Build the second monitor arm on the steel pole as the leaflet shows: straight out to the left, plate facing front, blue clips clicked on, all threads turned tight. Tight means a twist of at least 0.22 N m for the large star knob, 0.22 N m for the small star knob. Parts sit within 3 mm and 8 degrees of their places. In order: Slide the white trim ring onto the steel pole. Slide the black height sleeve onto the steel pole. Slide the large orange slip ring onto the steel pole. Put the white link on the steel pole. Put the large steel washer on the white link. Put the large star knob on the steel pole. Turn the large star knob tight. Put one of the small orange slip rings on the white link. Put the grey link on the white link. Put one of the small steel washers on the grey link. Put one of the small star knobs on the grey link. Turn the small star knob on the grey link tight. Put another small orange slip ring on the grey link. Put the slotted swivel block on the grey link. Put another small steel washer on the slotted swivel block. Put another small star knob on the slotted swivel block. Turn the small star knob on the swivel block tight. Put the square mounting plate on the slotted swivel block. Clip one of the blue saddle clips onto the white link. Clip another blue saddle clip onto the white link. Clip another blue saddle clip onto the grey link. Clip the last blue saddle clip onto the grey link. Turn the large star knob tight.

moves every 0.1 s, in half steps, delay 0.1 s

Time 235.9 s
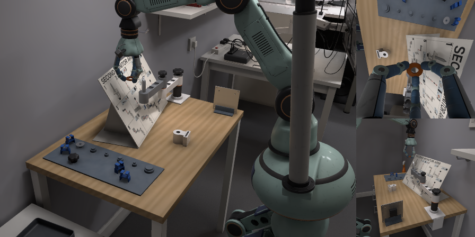C529 R464619550499600500431500572029t500476646i518510646m481511646e544542522

R540486575
R534510567
R522526544
R510532522
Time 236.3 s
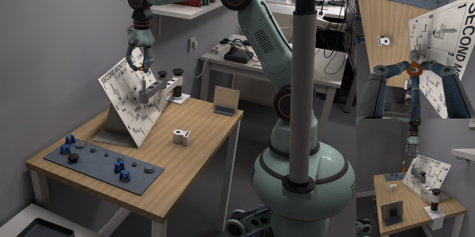C529 R471619563500600500431500572029t500476646i518510646m481511646e547541525

R504530507
R499520502
R500510500
hold
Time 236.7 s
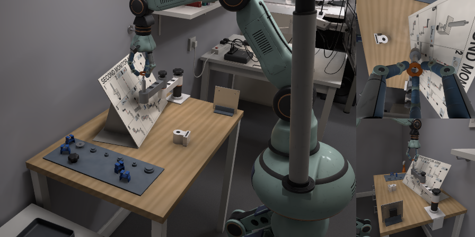C529 R471624564500600500431500572029t500476646i518510646m481511646e547542527

hold
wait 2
R498510499
R498522499499500498500
R498526499i491491496m510492496
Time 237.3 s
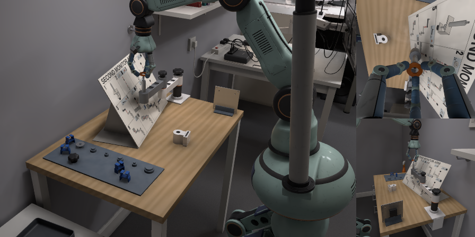C529 R471625564500600500431500572029t500476646i518510646m481511646e546542527

R500524500
R500518500
R500516500
R500516500t500511495i489492494
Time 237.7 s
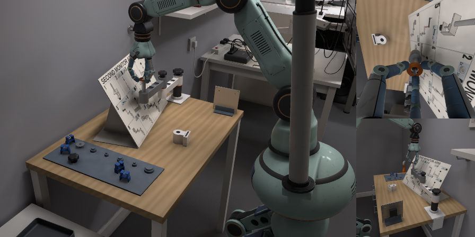C529 R471631564501600500431501572029t500476647i519510647m481511646e544544528

R500518500
R499526502
R499532502
R500530500
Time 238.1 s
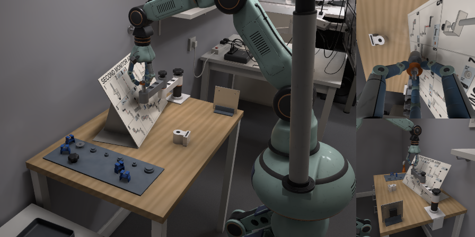C529 R471635564501600500431501572029t500476646i519510646m481511646e544545528

R500526500
R500520500
R500514500
hold
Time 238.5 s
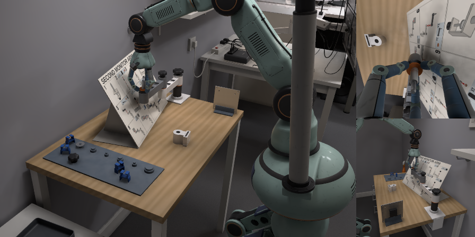C529 R471640565501600500431501572029t500476646i519510646m481511646e542546529

R500502500
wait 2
Rt500509497i493494497m507494497
Rt500503499i497498499m502498499
Rt500499500i501501500m499500500
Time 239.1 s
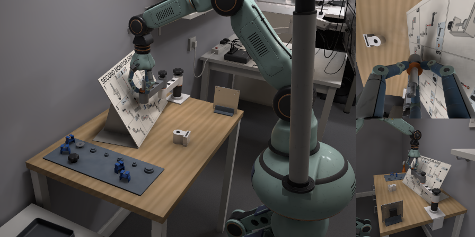C529 R471641565501600500431501572029t500476646i519510647m481511646e542546529

Rt500497500i503501500m497502500
Rt500495500i504502500m496502500
Rt500493500i507505500m493504500
Rt500496500m495503500
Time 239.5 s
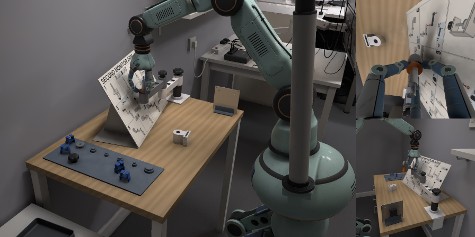C529 R471641565501600500431501572035t500472647i522511647m478512646e542546529

Rt500499500
Ri501501500
hold
hold
R500478500
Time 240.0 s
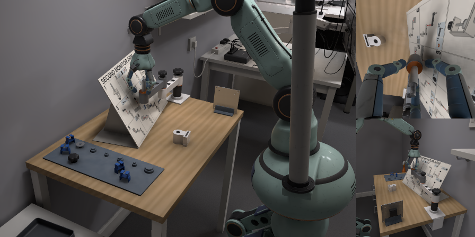C529 R471641565501600500431501572046t500469647i527515647m473515647e542546529

R500454500
R500434500
R502426499t500499500i501501500m499501500
R509432497498504499500
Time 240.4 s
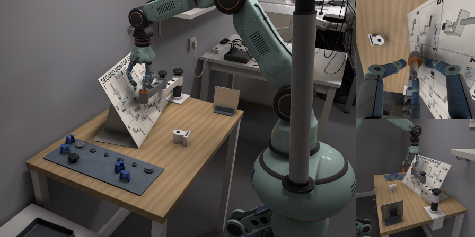C529 R471633565501600500431501572046t500469647i527515647m473515647e544544528

R520444489498508499500
R538470478501512498500t500499500
R556496467501516498500
R566528461500520500500
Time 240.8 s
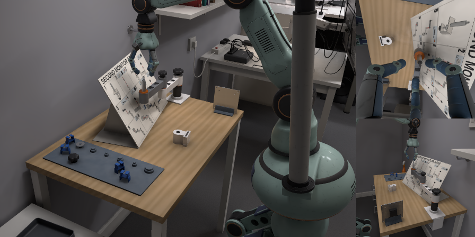C529 R476621562501600499435501576048t500468647i528516647m472516647e550539525

R566554461500522500500
R561570464500522500500
R556578467500522500500
R553582470500524500500
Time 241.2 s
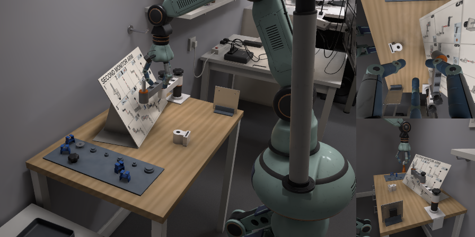C529 R491634553501600500449501586049t500467647i528516647m472516647e561532519

R551584469500524500500
R546584472500522500500
R543586475502522501500
R535584479502522501500
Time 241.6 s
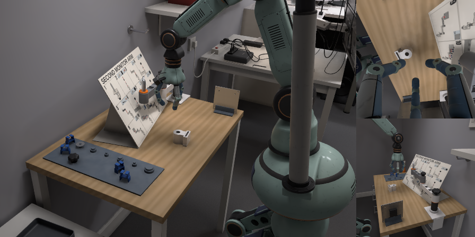C529 R501650547500600500463501593049t500467647i528516647m472516647e561532519

R528576483500518500500
R517560491500512500500
R507542498499508502500
R500528500
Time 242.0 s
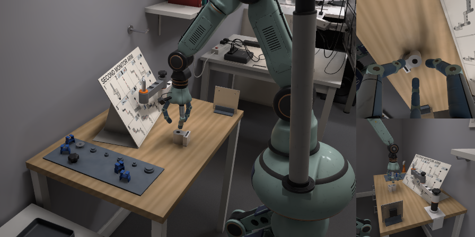C529 R507667544500600500477500597049t500467647i528516647m472516647e554536522

R500520500
R500510500
hold
hold
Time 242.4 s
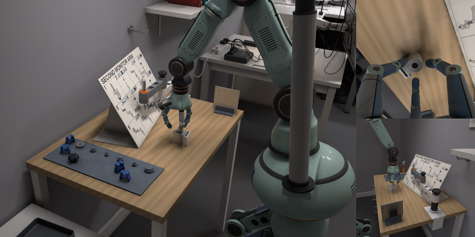C529 R507671544499600500478500598049t500467647i528516647m472516647e552537523

hold
hold
R502512499
R503522497501502498500
R501526498
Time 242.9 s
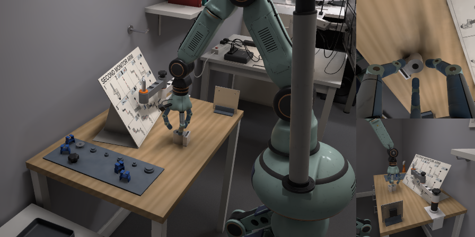C529 R507673543500600500478500598049t500467647i528516647m472516647e551538523

R500522500
R502518501
R500514500
R500508500
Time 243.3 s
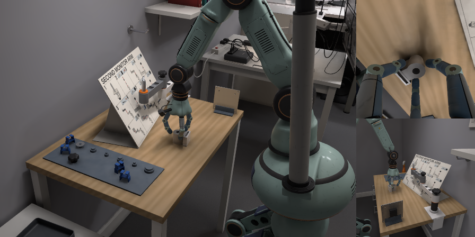C529 R507678543500600500479500598049t500467647i528516647m472516647e548541525

hold
R500500500
Rt500505500i495497500m504497500
hold
Rt500505500i495497500m504498500
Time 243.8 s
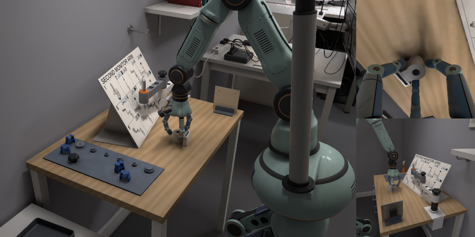C529 R507678543500600500479500598047t500468647i527516647m473516647e547541525

Rt500505500i495497500m505498500
Rt500505500i499499500m504498500
Rt500503500m501500500
Rt500510496i486492493m512492494
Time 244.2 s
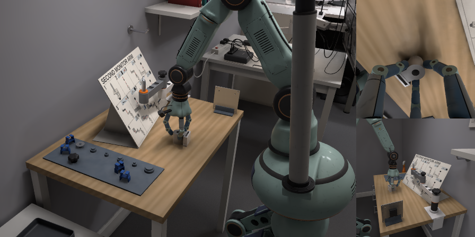C529 R507678543500600500479500598037t500474647i523513647m477514647e547541525

Rt500519491i474485485m524485486
Rt500519490i474485485m524485486
Rt500518491i477487487
Ri478487488
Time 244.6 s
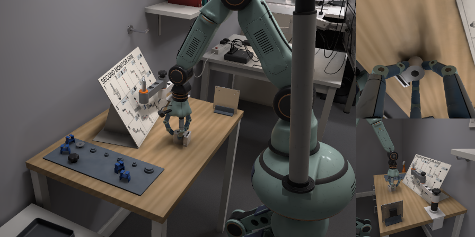C529 R507678543500600500479500598032t500477646i520512646m478513646e547541525

hold
hold
R500478500
R498454501
R490430505502502501500
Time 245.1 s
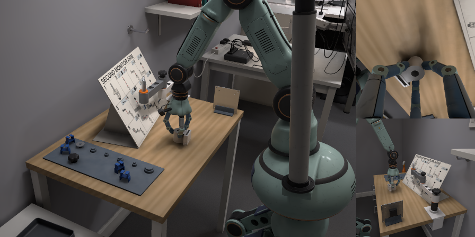C529 R507675543500600500479500598032t500477646i520512646m478513646e548540524

R482414511500504500500t500519491i476487487m525485485
R472404517500504500500t500522489i473485484m528483482
R466400521500504500500t500524487i471483481m531481479
R463400520t500525486i470483480m533481478
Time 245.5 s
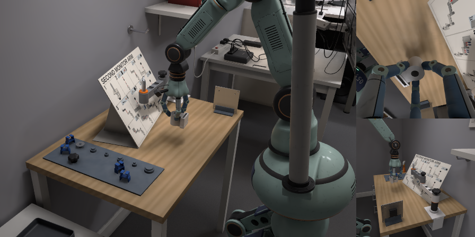C529 R502653547500600501481499598031t500477646i519511645m478512646e560532519

R460402521500504500500
R460404523
R459404525500504500500
R457408525500504500500
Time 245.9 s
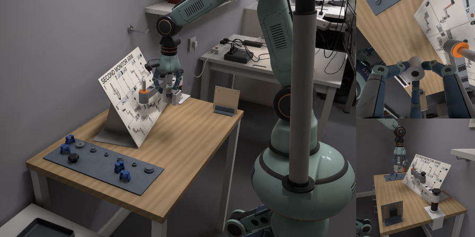C529 R493632552499600501484499599031t500477645i519511645m478513646e563531518

R452410527500504500500
R447414530501504498500
R442424533501504498500
R435452535500504500500
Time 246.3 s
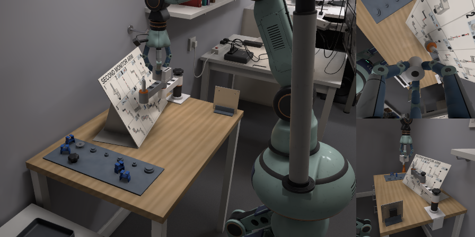C529 R482613558500600501487499599031t500477645i519511645m478513646e558534520

R437484535
R454512528500502500500t500524487m533480477
R475528515
R490526505
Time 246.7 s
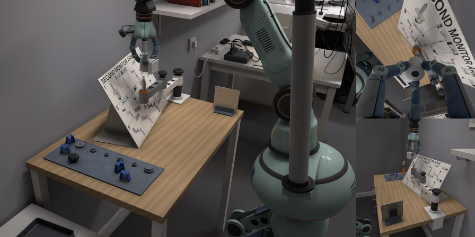C529 R472614564501600501489499599031t500477645i519511645m478513646e548540525

R498518501
R500510500
hold
hold
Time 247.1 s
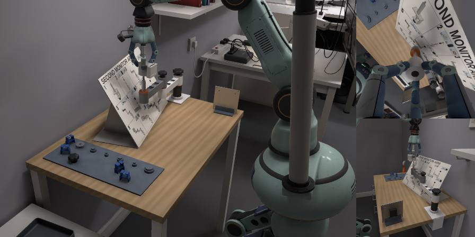C529 R471616564500600501489499599031t500477645i519511645m478513646e548541526

Ri469484480m533479477
hold
hold
R499510498501500496500
R497522497502498492500
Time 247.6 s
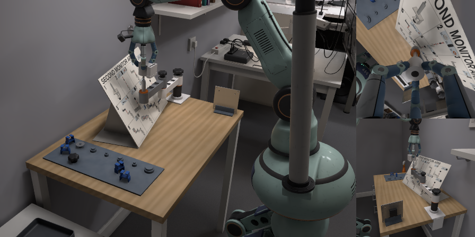C529 R471616564500600501489499599031t500477645i519512645m478513646e547541526

R497526497
R498522499
R502520501
R502516501
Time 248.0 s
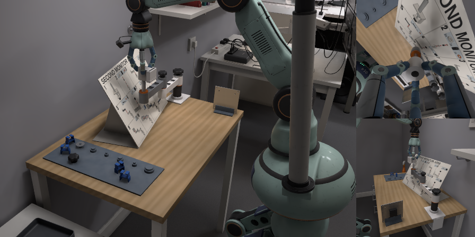C529 R471621564504600502488499599031t500477645i519512645m478512646e545543526

R500514500
R500516500t499524487i470484481m533480477
R500526500
R500532500
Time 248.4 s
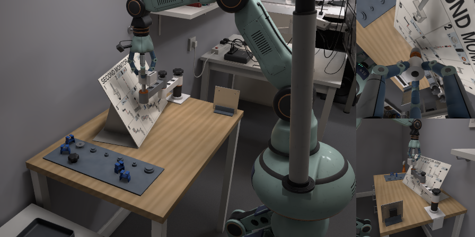C529 R471625564503600502488498599031t500477645i519512645m478513646e545543526

R500530500
R500526500
R500520500
R500514500
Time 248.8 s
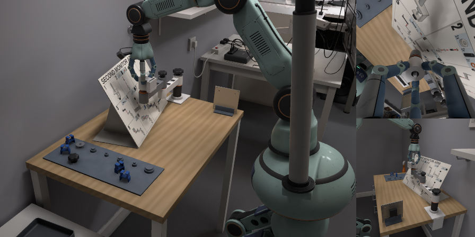C529 R471632564503600502488498599031t500477645i519512645m478513646e543544527

R500508500
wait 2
Rt499519491i477488487m526484484
Rt500507498i492496497m510494496
Rt500499500i501500500m499500500
Rt500497500i503501500m498501500
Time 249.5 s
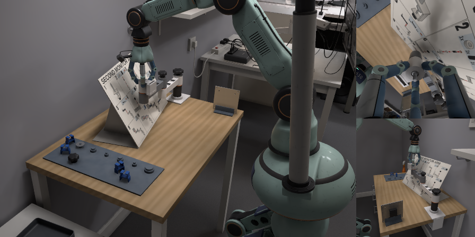C529 R471634564503600502488498599033t500476646i519512646m477513646e543545527

Rt500495500i504502500m496502500
Rt500493500i507504500m495503500
hold
Rm499501500
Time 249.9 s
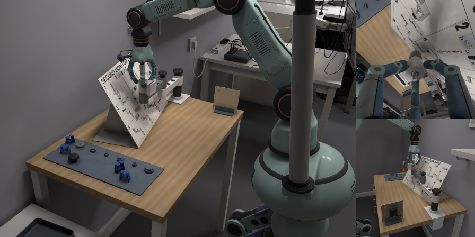C529 R471634564503600502488498599047t500469646i526516646m472516646e543545527

hold
Rt500500501i501500501
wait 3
R500476500t500504500i496498500m503498500
R500448500t500507498i492495498m507496498
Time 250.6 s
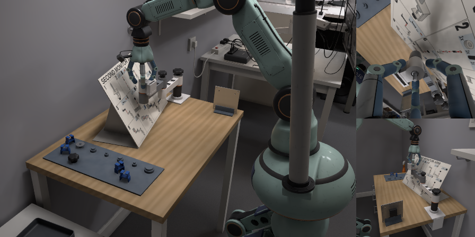C529 R471634564503600502488499599049t500468647i528516647m472516646e543545527

R502428499t500503500i497498500m503499500
R500420500t500506498i492495497m507496498
R500430500t500498501i502501501m499501501
R500446500
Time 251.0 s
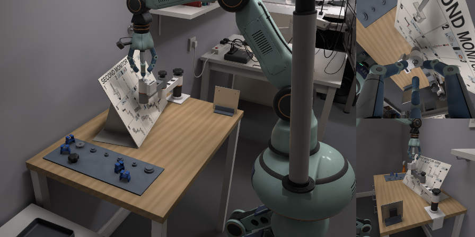C529 R471620564503600502488498599036t500474646i522513646m477513646e546542526

R500462500
R500474500t500499500
R500488500
R500496500
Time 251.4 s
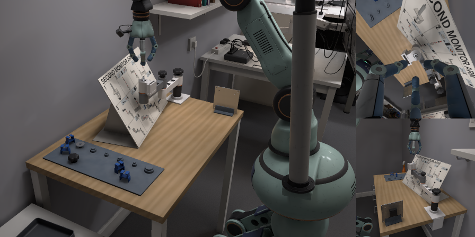C529 R471610564503600502488498599040t500471647i524514647m476514646e547541525

hold
hold
B503502500
B511509500
B522517499
